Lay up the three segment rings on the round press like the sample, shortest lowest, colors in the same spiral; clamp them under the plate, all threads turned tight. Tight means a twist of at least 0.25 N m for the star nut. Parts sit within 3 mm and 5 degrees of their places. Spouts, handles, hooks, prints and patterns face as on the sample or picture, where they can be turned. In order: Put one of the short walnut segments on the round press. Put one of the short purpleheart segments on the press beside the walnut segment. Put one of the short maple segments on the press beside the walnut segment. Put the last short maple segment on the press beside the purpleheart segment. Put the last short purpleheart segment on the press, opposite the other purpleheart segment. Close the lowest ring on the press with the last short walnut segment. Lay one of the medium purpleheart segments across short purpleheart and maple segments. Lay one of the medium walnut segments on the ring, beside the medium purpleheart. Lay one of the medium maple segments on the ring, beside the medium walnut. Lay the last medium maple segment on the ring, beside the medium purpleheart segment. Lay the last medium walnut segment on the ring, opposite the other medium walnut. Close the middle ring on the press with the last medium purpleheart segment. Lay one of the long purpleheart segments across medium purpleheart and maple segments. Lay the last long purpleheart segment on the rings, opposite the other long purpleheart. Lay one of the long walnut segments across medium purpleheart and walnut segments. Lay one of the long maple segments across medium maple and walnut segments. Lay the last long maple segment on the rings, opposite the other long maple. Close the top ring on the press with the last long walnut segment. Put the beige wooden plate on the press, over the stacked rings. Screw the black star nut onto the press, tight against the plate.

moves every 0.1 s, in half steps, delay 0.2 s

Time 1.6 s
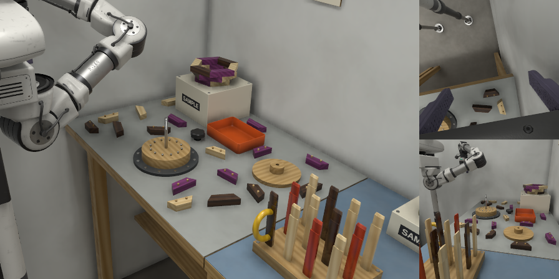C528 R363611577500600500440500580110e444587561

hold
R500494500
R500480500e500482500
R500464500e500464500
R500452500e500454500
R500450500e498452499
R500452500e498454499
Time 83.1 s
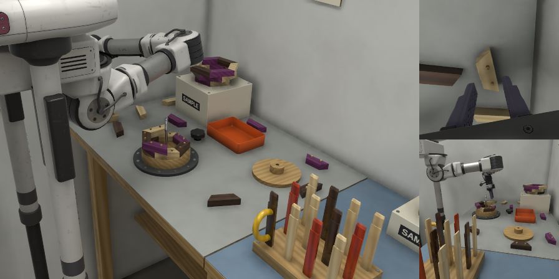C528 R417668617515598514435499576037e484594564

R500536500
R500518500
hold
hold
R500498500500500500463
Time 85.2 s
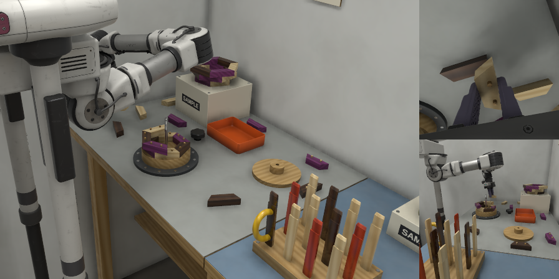C528 R426661606520598505480499598025e490590558

R532470465500540500500
R532472465500540500500
R532472465498540499500
R531474462498538499500
R531474462500538500500
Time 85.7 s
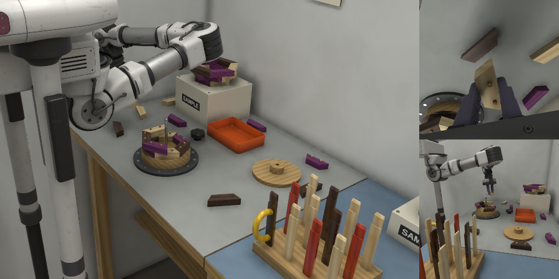C528 R435653596520598498517499599025e496585549

R533474463500540500500
R533474463500540500500
R533474463500540500500
R533476463500540500500
R533476463500540500500
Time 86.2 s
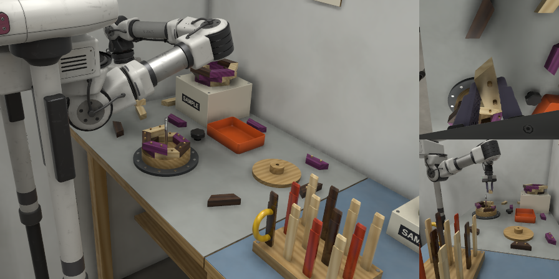C528 R443646586518598490551499586025e502580538

R534478461498540499500
R532478460498540499500
R532480460499540502500
R534480461500538500500
R534480461500538500500
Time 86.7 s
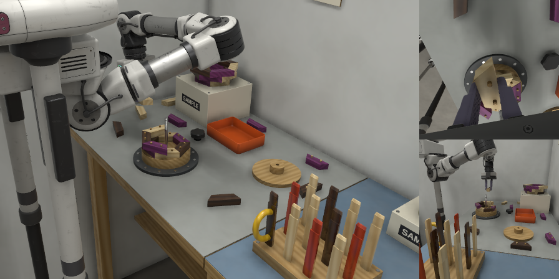C528 R451640576513598484579499561025e508575524

R534482461500540500500
R534484461500540500500e512496437
R534486461498540499500e519518442
R534486461500540500500e519528442
R535490459500540500500
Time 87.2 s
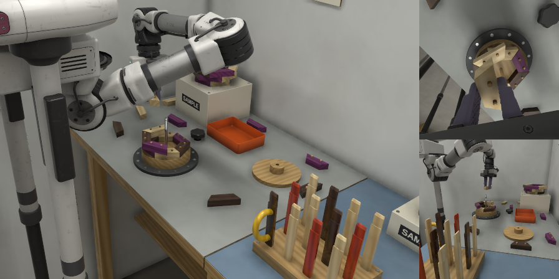C528 R460635565507598481596499529025e511572507

R535492459500540500500
R535494459498538499500
R535500459498538499500
R535506459499540502500
R534512461500540500500
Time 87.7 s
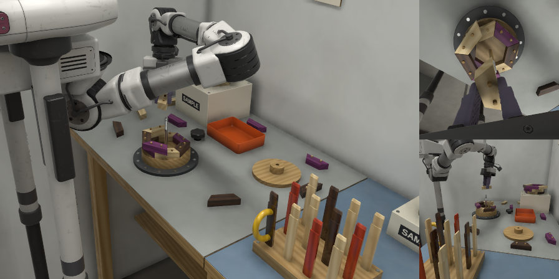C528 R469633554500598480600499493025e514574490

R533518463500540500500
R529526466500540500500
R525534470500540500500
R521542477500538500500
R515546483500538500500
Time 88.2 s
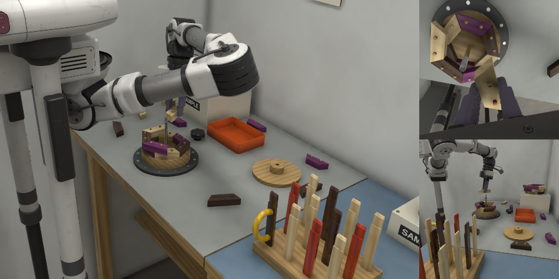C528 R477638545491598481590500457025e512576472

R511550488500540500500
R506552492500540500500
R502554496500540500500
R501546498501532498500
R500524500501518498500
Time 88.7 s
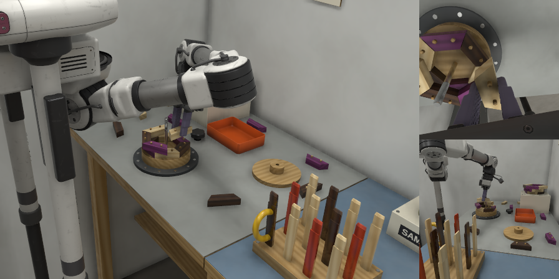C528 R481651541485598485569500427025e510579463

hold
hold
R499510502
R498522504
R495524506501498503500
